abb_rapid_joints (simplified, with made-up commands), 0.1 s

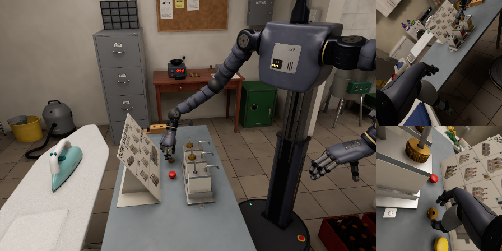R joints 4 35 -10 71 65 -45 -49, 481 -377 45, 0 0 -100, 86 50 0, 46, tips 15 17 124, 24 78 126, 6 78 125, -10 40 66, -21 39 60. L joints 74 91 -91 109 113 -46 -51, 419 381 327, 0 0 -100, -57 82 0, 96, tips 15 12 123, 21 -106 124, 4 -106 125, -13 -107 122, -28 -104 102. Torso joints 936. Base. Camera 1128 551 807, -57 -68 -46, -76 65 -2
T_ROB_R: MoveAbsJ [4.0,35.1,-9.7,70.9,65.1,-44.6,-48.8], v10, fine, tool0;
T_ROB_R: g_MoveTo 46.3;
T_ROB_R: Set_thumb [14.5,16.5,124.3];
T_ROB_R: Set_index [23.9,77.5,125.6];
T_ROB_R: Set_middle [6.4,78.0,125.3];
T_ROB_R: Set_ring [-9.8,39.8,65.9];
T_ROB_R: Set_little [-21.3,38.8,59.6];
T_ROB_L: MoveAbsJ [73.6,90.6,-90.9,109.3,113.5,-46.1,-50.9], v10, fine, tool0;
T_ROB_L: g_MoveTo 96.0;
T_ROB_L: Set_thumb [15.1,12.0,123.1];
T_ROB_L: Set_index [21.1,-105.7,124.2];
T_ROB_L: Set_middle [4.0,-106.2,125.3];
T_ROB_L: Set_ring [-12.5,-106.9,121.5];
T_ROB_L: Set_little [-28.1,-104.4,102.2];
Set_torso [935.6];
Set_base [0.0,0.0,0.0];

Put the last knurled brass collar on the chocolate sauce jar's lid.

T_ROB_R: MoveAbsJ [4.4,34.6,-9.9,69.6,65.5,-44.1,-49.9], v60, fine, tool0;
T_ROB_R: g_MoveTo 46.1;
T_ROB_R: Set_thumb [14.7,16.2,124.4];
T_ROB_R: Set_index [23.9,77.4,125.6];
T_ROB_R: Set_middle [6.4,78.1,125.2];
T_ROB_R: Set_little [-21.1,38.8,59.7];
